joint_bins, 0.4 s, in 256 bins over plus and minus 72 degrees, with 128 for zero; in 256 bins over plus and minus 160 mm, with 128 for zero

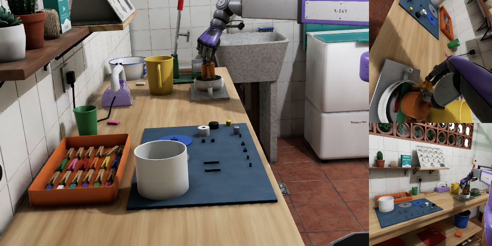R joints 73 90 228 36 -85 -111, 356 -666 146, 8 -27 -96, 86 50 -7, 18, tips 15 31 121, 23 66 122, 6 63 122, -8 31 76, -18 32 67. Torso joints 687. Base. Camera 1371 895 513, -47 -82 -32, -86 51 -6

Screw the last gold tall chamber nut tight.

127 128 113 126 139 144 6 128 129 127 128 127 128 128 126 128 128 127 125 128 127 124 128 128 128 128
